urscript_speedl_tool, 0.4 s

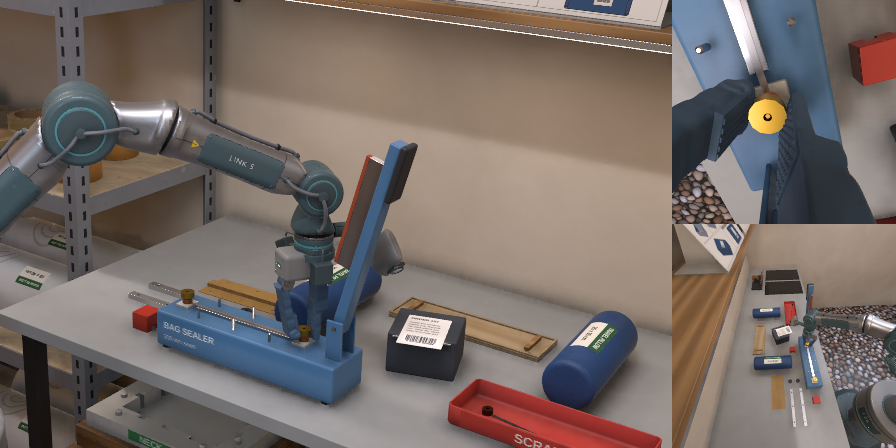R -10 761 1566, 0 100 0, 90 0 43, 22. Base. Camera 854, 1 34 94, 100 -4 0

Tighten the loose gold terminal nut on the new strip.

speedl(in_tool([-0.002, 0.001, 0.000, 0.01, 0.00, 0.02]), a=5)
rq_move(164)
set_base([0.000, 0.000, 0.000])
